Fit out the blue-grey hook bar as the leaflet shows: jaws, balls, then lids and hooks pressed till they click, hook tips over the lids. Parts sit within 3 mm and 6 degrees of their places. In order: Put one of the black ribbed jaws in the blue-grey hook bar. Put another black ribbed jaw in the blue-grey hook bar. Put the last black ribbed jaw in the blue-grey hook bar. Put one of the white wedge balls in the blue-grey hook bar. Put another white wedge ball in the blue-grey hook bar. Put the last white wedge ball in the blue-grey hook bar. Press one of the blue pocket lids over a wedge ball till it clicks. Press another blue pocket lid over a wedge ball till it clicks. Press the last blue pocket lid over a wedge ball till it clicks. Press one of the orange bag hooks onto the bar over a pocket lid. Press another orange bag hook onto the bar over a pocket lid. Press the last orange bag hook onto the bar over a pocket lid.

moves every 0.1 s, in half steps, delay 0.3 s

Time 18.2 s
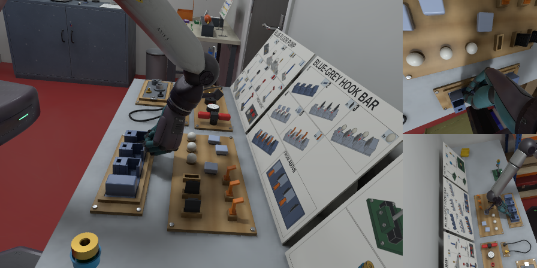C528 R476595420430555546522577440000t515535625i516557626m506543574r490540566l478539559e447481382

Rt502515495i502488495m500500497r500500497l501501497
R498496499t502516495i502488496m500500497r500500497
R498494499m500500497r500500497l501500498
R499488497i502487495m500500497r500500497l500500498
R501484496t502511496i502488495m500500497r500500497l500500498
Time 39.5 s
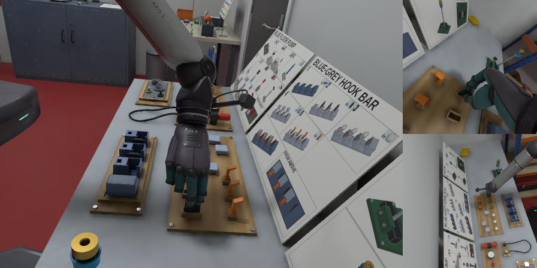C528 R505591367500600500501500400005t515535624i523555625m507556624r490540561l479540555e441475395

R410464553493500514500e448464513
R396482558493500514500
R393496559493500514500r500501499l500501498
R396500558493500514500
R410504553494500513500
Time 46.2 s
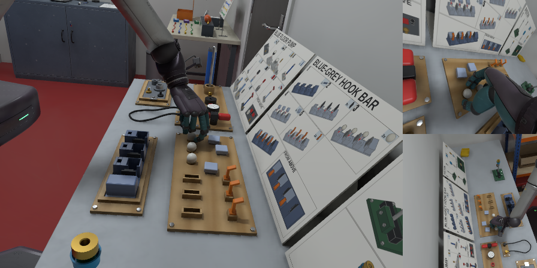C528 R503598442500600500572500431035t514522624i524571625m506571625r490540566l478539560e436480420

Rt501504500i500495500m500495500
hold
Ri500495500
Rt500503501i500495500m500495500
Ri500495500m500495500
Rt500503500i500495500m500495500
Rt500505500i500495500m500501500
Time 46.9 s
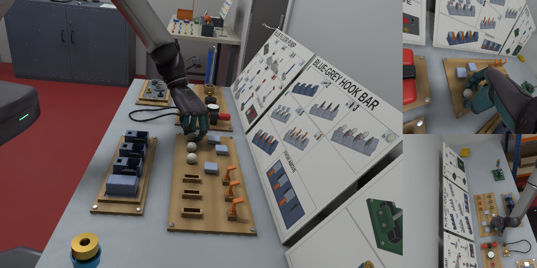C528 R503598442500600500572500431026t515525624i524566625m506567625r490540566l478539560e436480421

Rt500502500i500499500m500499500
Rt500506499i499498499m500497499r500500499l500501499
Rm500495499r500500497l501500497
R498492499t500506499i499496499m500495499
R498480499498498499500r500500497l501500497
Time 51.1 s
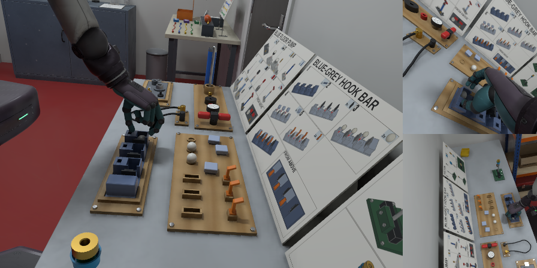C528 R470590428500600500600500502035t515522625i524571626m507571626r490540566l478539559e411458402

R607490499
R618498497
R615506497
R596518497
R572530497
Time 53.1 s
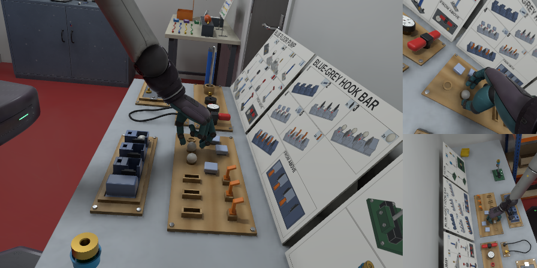C528 R503596428500600500600500502035t515522625i524571626m507571626r490540566l479539559e431470407

R498500499
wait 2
Rt500507500i500494500m499494500
hold
Rt500506500i500494500m500494500
Rt500506500i500494500m500494500
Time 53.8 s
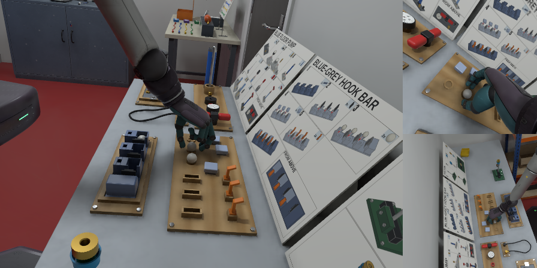C528 R503598428500600500600500502035t515522625i524571626m507571626r490540566l479539559e433471407

Rt500500499i500494500m500494500
Rt500500499i500494499m500493499
Rt500504499i500498500m500497499
Rt501510498i499498499m500497498r500500499l500500499
R497498498t501513498i499498499m500497498r500500497l500500497
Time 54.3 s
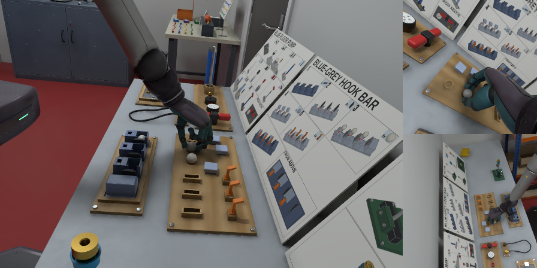C528 R503598428500600500600500502020t515528625i524562626m506563626r490540566l479539559e433471407

R497488498
R497472498t500510498i499496499m500495498r500500497l501500497
R492452497r500500497l501501498e452474521
R482436491e437464511
R457434478r500500497l500500498e426454492
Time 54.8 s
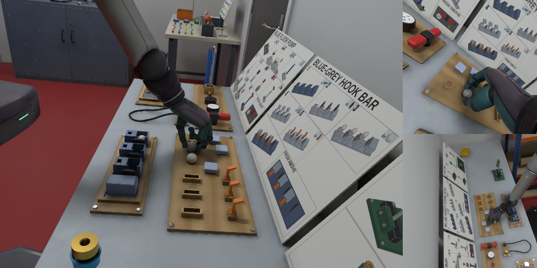C528 R503598428500600500600500502018t515529625i524562626m506563626r490540564l479539557e432471407

R430440465e420450473
R405462451r500501497l500501498
R391482447
R387498442
R392506445r499501499l500501499
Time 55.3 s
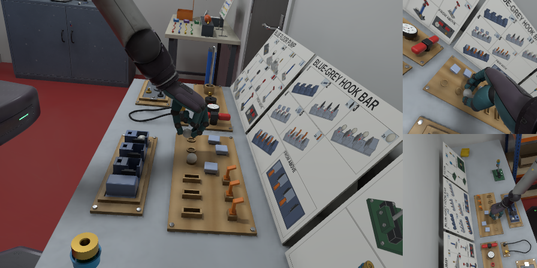C528 R497586425500600500600500502018t515529625i524562626m507563626r490540560l479539554e419463407

R410516452
R432526464
R460532478
R479532491
R492522497
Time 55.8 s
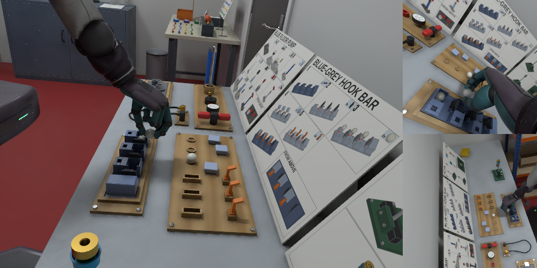C528 R475585414501600500600499502018t515529625i524562626m507563626r490542558l479541552e407456395

hold
hold
hold
Rt500507498i500496499m500496498
Rt500502500i500499500m500498500
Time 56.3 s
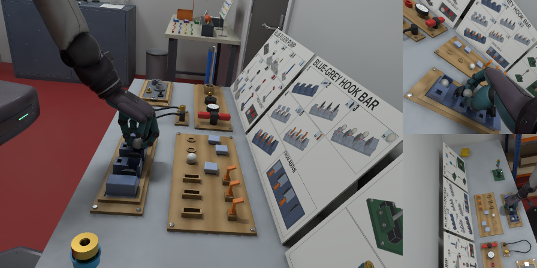C528 R470590412500600500600500502018t515529625i524562626m507563626r490542558l479541552e412457392

Rt500499500i500501500m500501500
Rt500497500i499504500m500503500
Rt500496500i500506500m500506500
Rt500492499i500509499m500510499r500499504l500500502
Rt500496499m500506499l500500503
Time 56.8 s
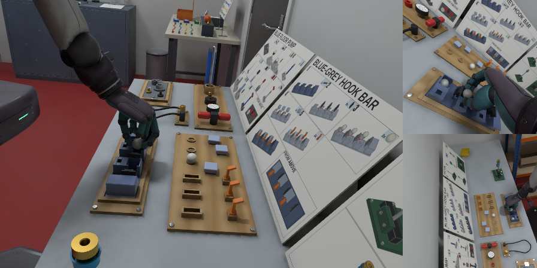C528 R470590412500600500600500502020t515528625i524562626m507563626r490542558l479541552e412457392

Ri500504500l500499504
Ri500501500r500500502l501498505
Rr500500502l501498503
R498496499i500499500r500500502l501499503
R501484498500498500500r500500502l500500502
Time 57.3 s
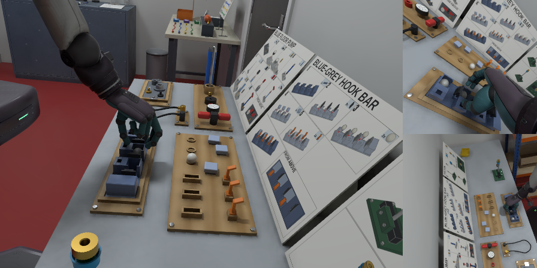C528 R470590412500600500600500502035t515522624i524572625m507572625r490541561l478541556e412457392

R507472500500496500500r500500502
R531466501500492500500r500500502
R557468502500486500500
R587478503500482500500
R608488505500478500500
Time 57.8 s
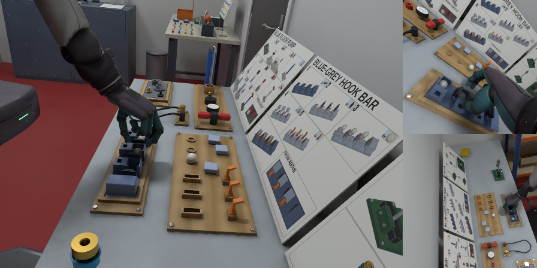C528 R471587412500600500600500504035t515522624i524571625m507572625r490541565l479539560e410457392

R615500507500478500500
R614506506500478500500
R595520506501480498500
R573530503501482498500
R542536502501488498500
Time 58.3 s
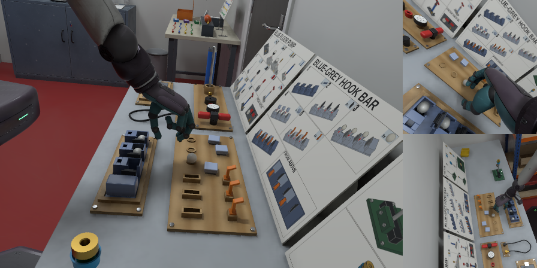C528 R491585413500600500598501518035t515522624i524571625m507572625r490541566l479539560e416459391

R519532501501492498500
R504520501
hold
hold
hold
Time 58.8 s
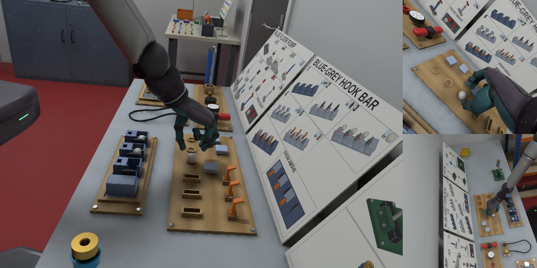C528 R503591414500600500596500528035t515522624i524571625m507572625r490541566l479539560e430466385

R498512499
R498526499
R498532499
R497530501
R497520498
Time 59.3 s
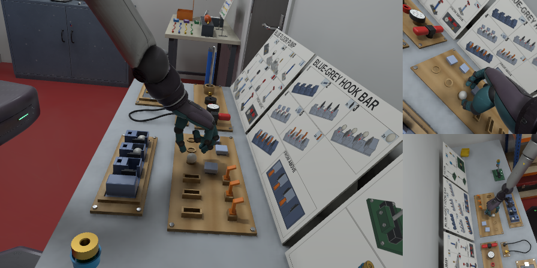C528 R503593414500600500596500528035t515522624i524571625m507572625r490541566l479539560e432468383

hold
R498504496
hold
hold
hold
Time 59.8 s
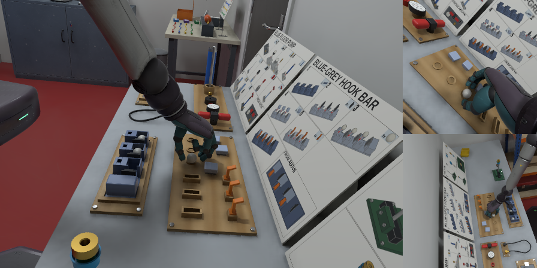C528 R503598414500600500596500528035t515522624i524571625m507572625r490541566l479539560e437472379

Rt500504500i500495500m500495500
hold
Ri500495500m500495500
Rt500503500i500495500m500495500
Rt500503500i500495500m500495500
Rt500503500i500495500m500495500
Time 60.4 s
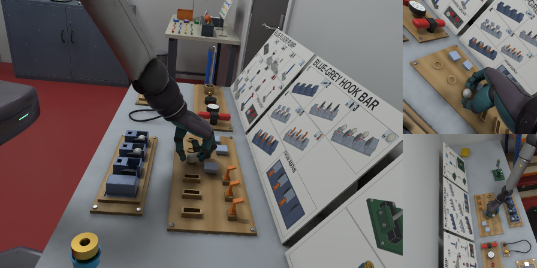C528 R503598414500600500596500528027t515525624i524567625m507568625r490541566l479539560e437472379

Rt500504500i500495500m500495500
Rt500499500i500499500m500499500
Rt500504499i499497499m499498499r500500499l500500499
Rt500507498i499496498m499498498r500500497l500500497
R497498501l501500497
R497486501t501508499i499496499m500497499r500500497
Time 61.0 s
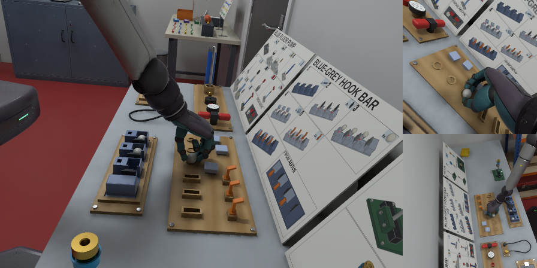C528 R503598414500600500596500528020t515527624i524562626m507562626r490541566l479539560e437472379

R497472498r500500497l501501498
R492450494500506500500l500500498
R482436488500510500500i499495499r500500497l500500498
R456432476500514500500l500500498
R428442459500518500500
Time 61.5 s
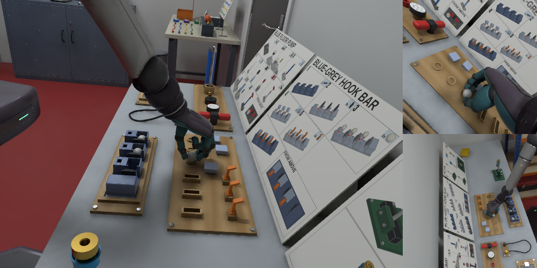C528 R503597414500600500596500528019t515528624i524562625m506562625r490541562l479540557e436470380

R405462444500520500500r500501498l500501498
R394482436500522500500
R389496436500522500500e427472466
R394504439500520500500
R409516449500516500500
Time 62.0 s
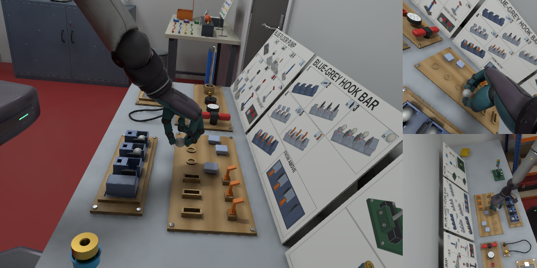C528 R493584409500600500598500518019t515528625i524562626m506562625r490541559l478540553e419460384

R431526459499514502500e489500462
R459532475
R482532488
hold
R497510501
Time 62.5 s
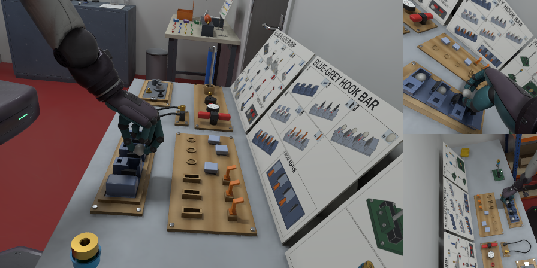C528 R473586397501600500600499504019t515528625i524562626m506562625r490541558l478541552e408456376

hold
hold
R498500499
Rt500505499i500496499r500501500
Rt500502500i500499500m500499500
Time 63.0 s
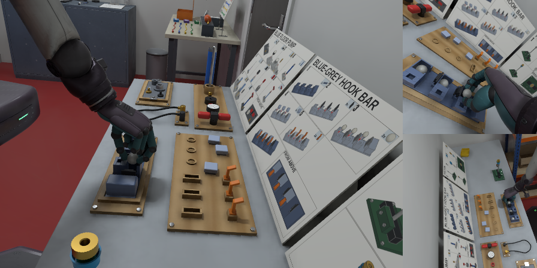C528 R470590395500600500600500502019t515528625i524562626m506562625r490541558l478541552e412458372

R498498499t500499500i500501500m500501500r500499500e501502488
Rt500497500i499504500m500504500r500499500e499502487
R498498499t500495500i500506500m500506500
Rt500487500i500516500m500514500r500500503l500499502
Rt500491500i500513500r500499504l501498503
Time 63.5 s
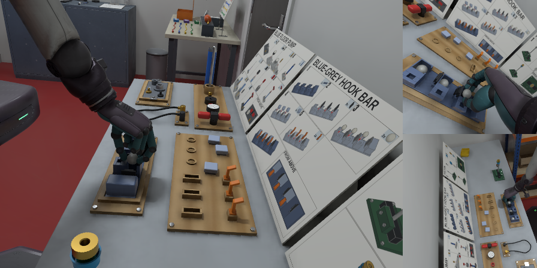C528 R470590395500600500600500502021t515526625i524562626m506563625r490541558l478541552e412458372

Rt500495499i500508499l501499505
hold
Rr500500502l500500503
Rr500500502
Rr500500502l500500502
